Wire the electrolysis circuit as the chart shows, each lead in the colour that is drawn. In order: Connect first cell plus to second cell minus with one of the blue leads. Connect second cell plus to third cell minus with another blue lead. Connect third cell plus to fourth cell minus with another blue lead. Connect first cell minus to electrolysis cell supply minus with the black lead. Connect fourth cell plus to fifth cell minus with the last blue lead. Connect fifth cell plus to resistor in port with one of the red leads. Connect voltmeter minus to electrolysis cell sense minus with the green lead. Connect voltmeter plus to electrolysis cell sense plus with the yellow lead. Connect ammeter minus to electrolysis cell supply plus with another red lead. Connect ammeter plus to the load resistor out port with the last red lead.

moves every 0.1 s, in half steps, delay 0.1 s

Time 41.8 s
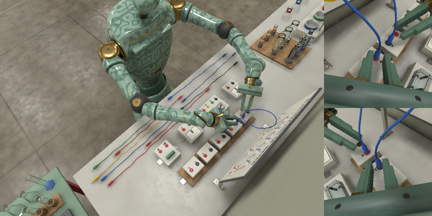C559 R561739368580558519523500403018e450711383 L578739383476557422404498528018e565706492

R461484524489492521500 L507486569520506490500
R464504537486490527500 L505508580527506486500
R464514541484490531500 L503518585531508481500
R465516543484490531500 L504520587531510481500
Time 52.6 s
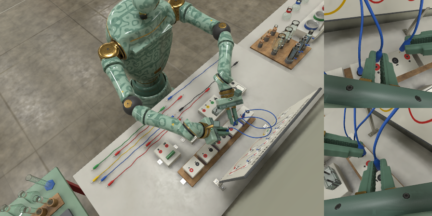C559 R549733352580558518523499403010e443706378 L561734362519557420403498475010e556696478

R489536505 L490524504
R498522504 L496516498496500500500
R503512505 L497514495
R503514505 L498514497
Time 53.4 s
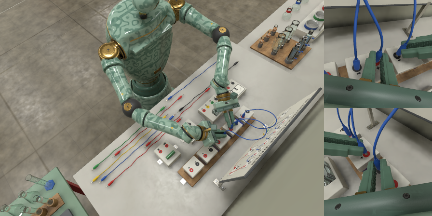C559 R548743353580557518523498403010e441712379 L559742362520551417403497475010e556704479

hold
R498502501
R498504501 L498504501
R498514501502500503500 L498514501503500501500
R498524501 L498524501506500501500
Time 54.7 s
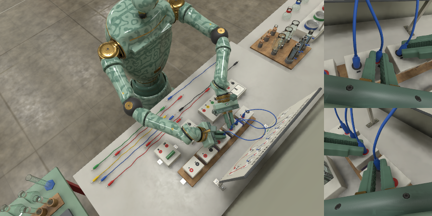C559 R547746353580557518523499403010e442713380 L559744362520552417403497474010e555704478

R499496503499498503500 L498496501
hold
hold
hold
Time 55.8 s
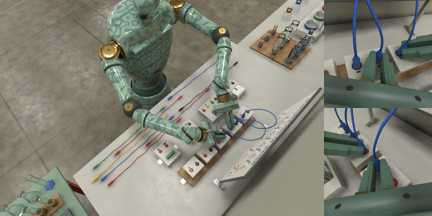C559 R547746353579558518523499403010e441712379 L559744362520553417403497475010e556704479

R498500501499500498508 L498496504497500499508
hold
L501504502
R497496499 L499498503
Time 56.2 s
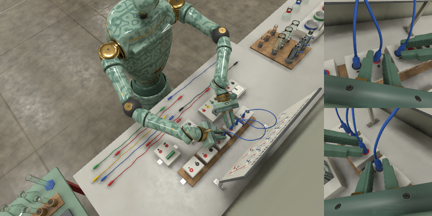C559 R547745353580558518524499403018e441713379 L559744363520552417403497475018e556704479

R486476500 L496480517
R472456496 L493460530502500499500
R463452502498500504500 L492454545506502499500
R461458510496498509500 L493464554510506496500
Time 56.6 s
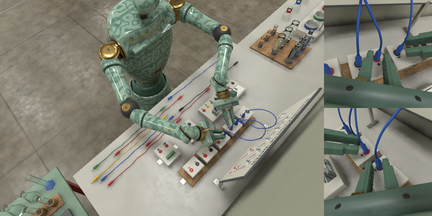C559 R545741352580558518523499403018e437711377 L558739366520552417403497475018e559701482

R463480528493496516500 L499486567518510496500
R466500540490494522500 L502504576528514492500e529450543
R466512547488492526500 L504514582531516490500e525448544
R467512549486492527500 L505516584534516491500
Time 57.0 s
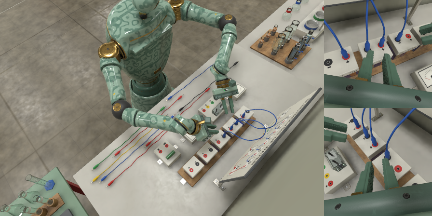C559 R537736357572567517526497403018e430706373 L558735379517561423402504481018e566692491

R468512551486492527500 L505516584534516491500
R467514549486492527500 L505518584534516491500
R467514549486492527500 L505518584532516492500
R466514552486492527500 L505516584532518492500
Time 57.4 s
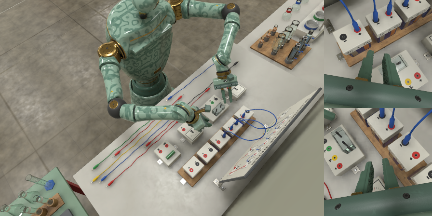C559 R530739368557581513532492406018e427700372 L559738396514576437401514496018e570683500

R466512552486494527500 L506514586534518491500
R466512552486494527500 L506514586533516489500
R465512550486492527500 L507514587533516489500
R465510550487492529500 L507512587534516491500
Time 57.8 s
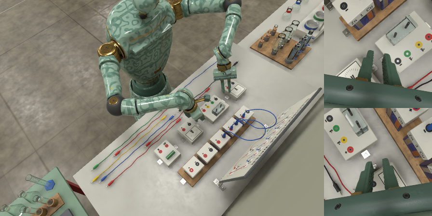C559 R522742378539592506539490408018e429694372 L560741414513588454403521512018e571677508

R464510553487492529500 L505512588534516491500
R466510552486492527500 L506512590534516491500
R465510550486494527500 L508510589534516491500
R463510551486494527500 L508510589532516492500
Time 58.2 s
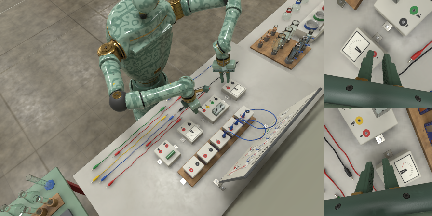C559 R515745389519598498546489412018e434687374 L561744433516595474407523529018e572672514

R462510552486492527500 L506512590531516490500
R463510554488492526500 L507510592533516489500
R463510554488494526500 L509510594534516491500
R463510554487494529500 L509510594534516491500
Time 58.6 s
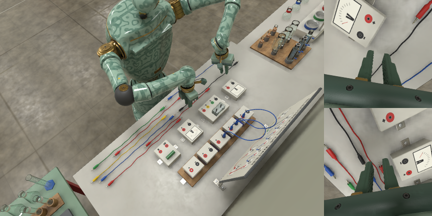C559 R507747400500599488553490416018e442682377 L563746452521597494414522546018e571667520

R463508554487492529500 L509510594533516489500e503502524
R462510556486492527500 L510510595533516489500e509514534
R464510555486494527500 L510510595532516492500e508520532
R464512555488494526500 L509510594532516492500e506516529
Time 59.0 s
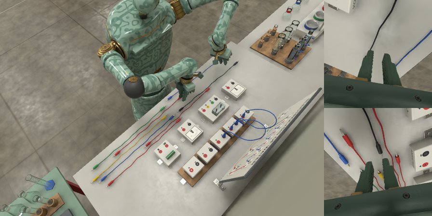C559 R499749412480595478559493420018e452678384 L565749472529595514422516560018e572667526

R462518556488494526500 L509516594533516489500e506514525
R460524557488494526500 L508524589531516490500
R464532553489494523500 L510534576528514492500
R470534547490496518500e527510525 L507534561524510492500e507524500
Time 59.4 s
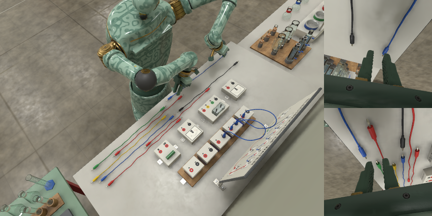C559 R490753424463587467564498423018e464679393 L567753491538587530431506572018e573670533

R480524529495498510500e525522525 L502522537513506494500e507526500
L498508513
hold
hold
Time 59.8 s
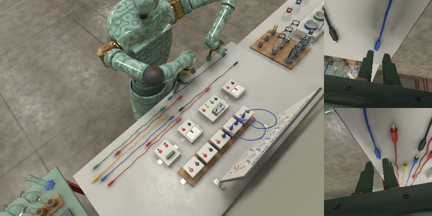C559 R486758430456582462566500424018e470683399 L568758500543582537435501576018e574674533

hold
hold
R500500500 L500502500
hold
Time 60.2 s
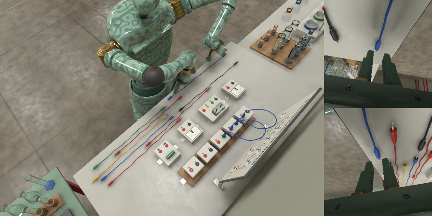C559 R486758430457582463565500424018e470682399 L568758500543582537435501576018e574673533

hold
hold
R490518495 L509516506
R480536487 L518534514503502501500
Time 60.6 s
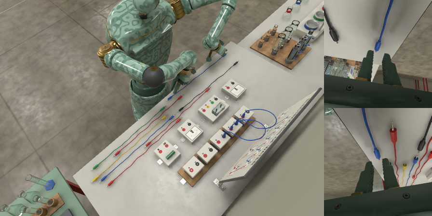C559 R486758430457582463565500424018e470682399 L568759500543582537435501576018e574674533

R479536485 L521534515
R484530486 L515526512
R486524490 L511522510
R489522493 L509520511
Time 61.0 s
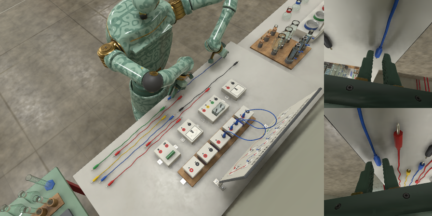C559 R482766427456582463565500424018e468687396 L572766503543582538435499576018e575677534

R492512495 L506512506
hold
hold
hold
R500500500 L498500501
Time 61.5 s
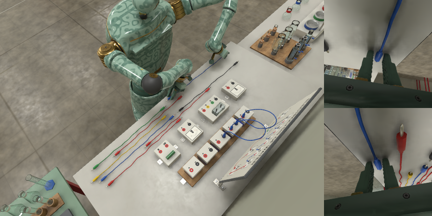C559 R481768426457582463566500424018e468689395 L574768504544582538435499576018e575679535

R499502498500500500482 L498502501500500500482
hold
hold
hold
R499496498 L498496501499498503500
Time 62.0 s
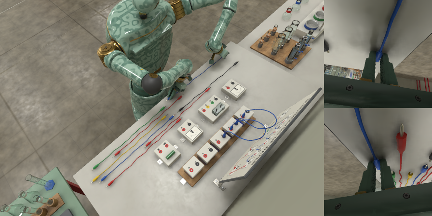C559 R481768426456582463566500424010e468689395 L574768504544582538435500576010e575679535

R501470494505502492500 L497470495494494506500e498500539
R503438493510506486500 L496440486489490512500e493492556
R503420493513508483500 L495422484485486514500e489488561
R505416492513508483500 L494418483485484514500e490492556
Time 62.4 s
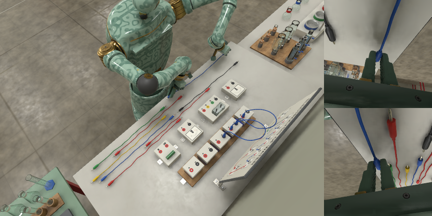C559 R482760425461587468563500423011e463685391 L573760502536586535431500573010e575678542

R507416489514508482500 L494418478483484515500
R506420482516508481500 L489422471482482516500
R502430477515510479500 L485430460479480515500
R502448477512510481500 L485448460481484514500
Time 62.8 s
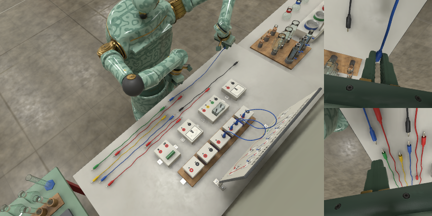C559 R483742422474594481558500419000e450675383 L572742496522594526422501563010e572676552

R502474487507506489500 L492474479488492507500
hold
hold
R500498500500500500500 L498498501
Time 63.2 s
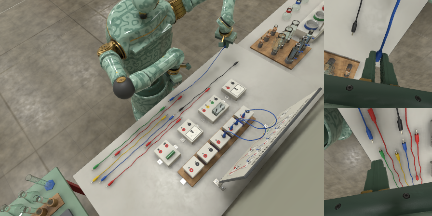C559 R484737420480597486555499417000e441673379 L570737492516597520419502559010e572675553

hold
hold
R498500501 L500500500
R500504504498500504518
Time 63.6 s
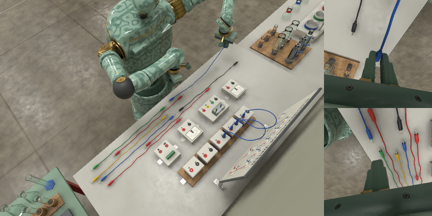C559 R484737419480597486555499417000e441673379 L570737492516597520419502559010e572675553

R505516511492496510500
R510528520487494517500
R513538525484494524500
R513544525483492525500
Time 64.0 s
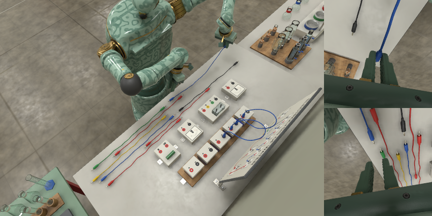C559 R485742422471593479558499418018e449673383 L570737492516597520419502559010e572675552

R512552523483492525500
R512556523483492522500
R509558518489494516500
R505552511495496508500
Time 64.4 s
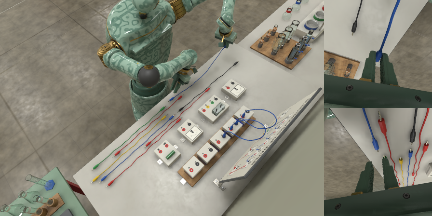C559 R488753427457583465562500422018e466677396 L570737492516597520419502559010e572675552

R501530506498498501500
hold
R500498500
hold
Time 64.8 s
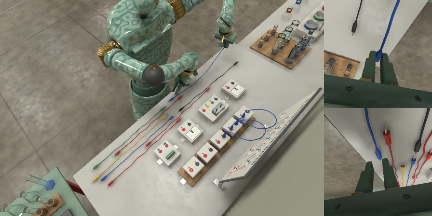C559 R488759428455582464563500423018e470681399 L570737492516597520419502559010e572675552

R496504498
R489518490500502500500
R482530483
R482532483500502500500
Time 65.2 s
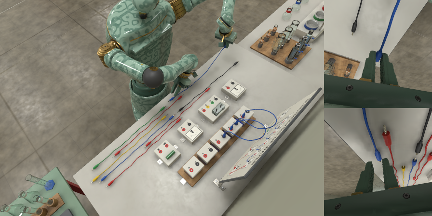C559 R487761427455582464563500422018e470683398 L570737492516597520419502559010e572675553

R485526488
R489522493
R490518495
R492510495
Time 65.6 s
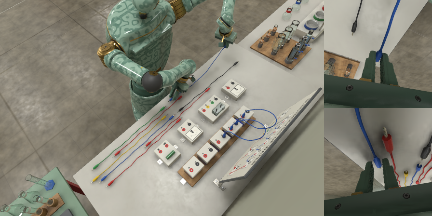C559 R484767424455582464562500422018e468686396 L570737492516597520419502559010e572675553

hold
R500498500
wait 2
R500500500
R500502500500500500482
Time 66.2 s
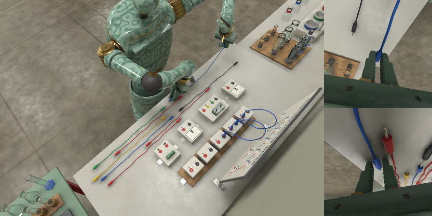C559 R483768424455582464562500422018e467687395 L570737492516597520419502559010e572675552

hold
hold
hold
R500490500502500496500 L499496498498498501500
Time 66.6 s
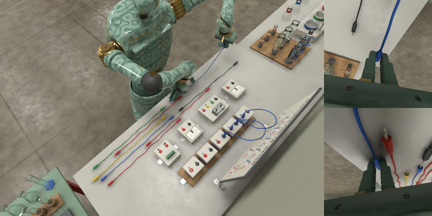C559 R484768423455582464562500422010e468687395 L570737492516597520419502559010e572675552

R501460497506504491500 L497484495493494504500
R502430496512506485500e456462464 L494472490489490509500
R502416496513508483500e448456462 L492466486486488511500
R502412492513508480500e443454465 L490466480483488511500
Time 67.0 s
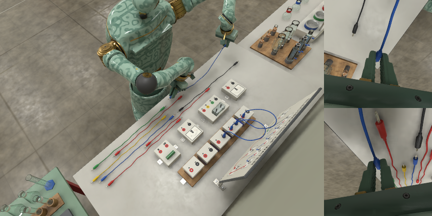C559 R484758423461587471560500420010e462683391 L569733491511598515416501554010e571675554

R503412486515510479500e431458460 L489466474483486511500
R501416483516510476500 L483468468481484512500
R500424477516510473500 L476472458477484512500
R499432472517512471500 L474474450473482510500
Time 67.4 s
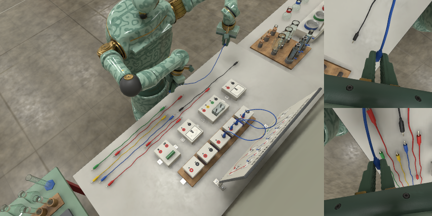C559 R485740420476596483554499416010e448674382 L566726484501600502410501544010e571675556

R499436468519512470500 L472474447473482510500
R501440464516512469500 L469476442475482509500
R505448462516512469500 L469480435475482509500
R510456459516512469500 L469484427472482508500
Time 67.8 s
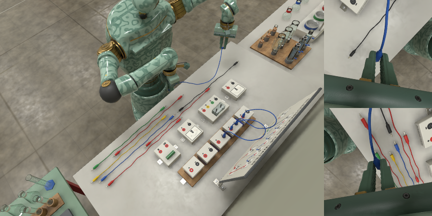C559 R486726412498600498546499411010e428672375 L560721472496598482405501531010e572676554

R514464454513512468500 L470486417471480506500
R517472447512512467500 L468490410472480503500e509496454
R521480442512512467500 L467492401472482503500
R526484439512512467500 L468494395472482503500
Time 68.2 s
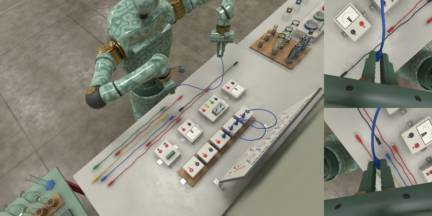C559 R489719402522597507537499407010e412677372 L553718453496593462401502517010e574676545

R528490438511512468500 L470496391471482502500
R528494435511512468500 L470498387469482500500
R530498434509512469500 L472500386472482501500e498502417
R532500433507512470500 L474500386474484500500
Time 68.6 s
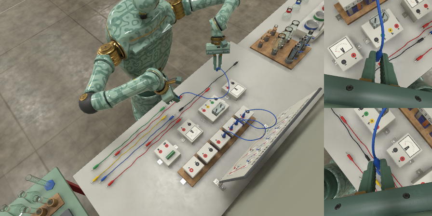C559 R495718388545588512528499404010e402685371 L547717429500583444400501502010e575677529

R536502433508510471500 L477502387476484499500
R538504432508510474500 L480504388477486498500
R540506431504508476500 L483506386478486499500
R542508431502508477500 L488506385480488498500
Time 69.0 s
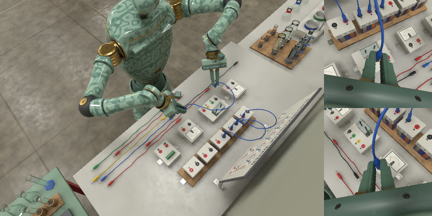C559 R503719373563577513520500402010e398692371 L542718405506573432400500491010e572678509

R545510432503508479500 L492508388483490499500
R547512431504506483500 L496510387485490498500
R551514431502506485500 L499512388486490497500
R553516430500506486500 L500514387487492498500
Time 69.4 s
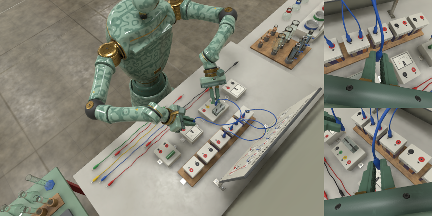C559 R513721357573567511515500401010e403697371 L540721380512566426402498483010e564684490

R553516430500506488500 L500514387489492497500
R552518432501504490500 L503514390489492497500
R549522439501504490500 L503518399489494497500
R543530448501504490500 L507526416491494496500
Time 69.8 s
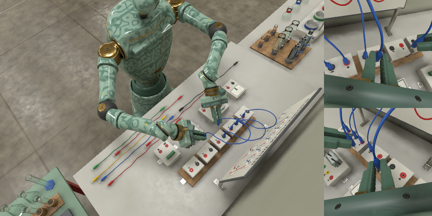C559 R524726341579560509512500401010e416702371 L541725356516560422403496477010e550690472

R532540464 L510536444
R522542482 L511538472
R511526495 L508524490
L504508500499500498500
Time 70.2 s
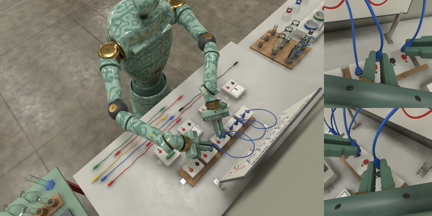C559 R530734334581558508510500401010e426706373 L543733346519558421403497475010e535697462

hold
hold
R499518510 L496518505
R498534515 L492534510
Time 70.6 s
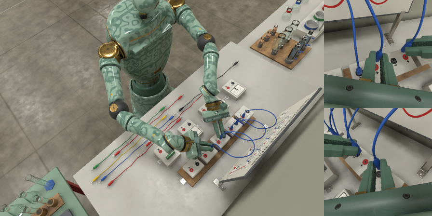C559 R530735334581558508510499401010e427706373 L543734346519557420403497475010e535698462

R500532512 L494532506
R504520507 L497520499
R506516506 L498514497
R505514504 L498514497
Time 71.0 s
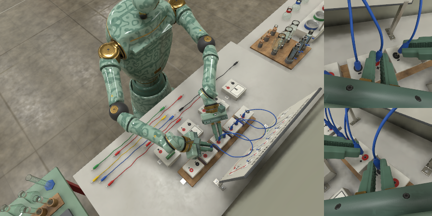C559 R530741336581558508511500401010e426710373 L542740346519557420403497475010e535702462

R501514502 L499516498
R498516501 L498516501
R498518501 L499512503
R501510502500500500500
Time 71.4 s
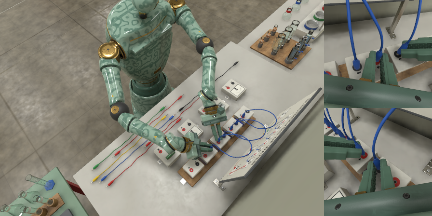C559 R530744337582557508510499401010e427711374 L542743346519557420403497475010e533703462

hold
hold
R501514502501500502500 L498512501504500502500
R501524502502500503500 L498522501
